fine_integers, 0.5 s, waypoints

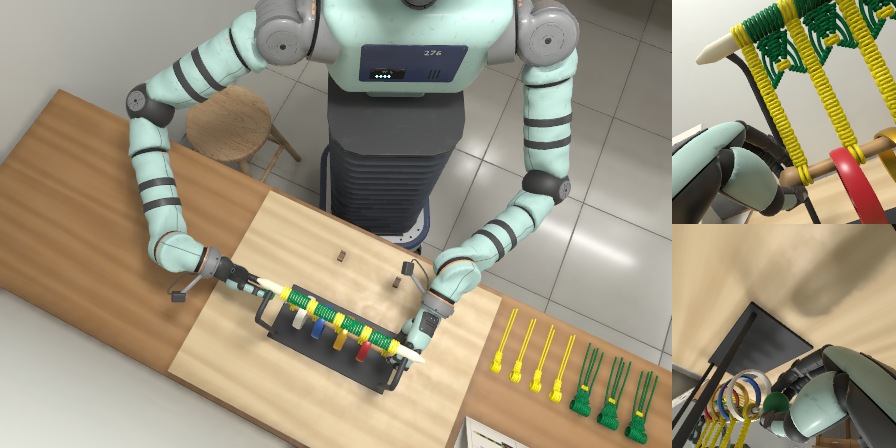R 503 -276 930, 46 87 17, -20 29 -94, 18, tips 13 23 104, 18 53 105, 4 55 105. L 618 -23 937, 43 -53 -73, -81 12 -57, 17, tips 13 -24 105, 18 -54 105, 3 -54 105. Base. Camera 659 -131 1895, -30 -1 -95, -1 100 0
50307,-27625,93024,-12928,5490,-1420,1825,1297,2316,10401,1836,5299,10514,392,5503,10498,61757,-2316,93685,-17136,23289,-11443,1734,1322,-2410,10468,1845,-5381,10461,338,-5426,10482,0,0,0

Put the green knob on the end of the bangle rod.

50403,-27348,93171,-14682,-3457,-8955,362,1482,3314,10105,1718,4698,10310,395,5109,10307,61721,-2372,93749,-17143,23283,-11457,258,1692,-4206,9925,1747,-4295,10093,385,-4944,10303,15,-12,0
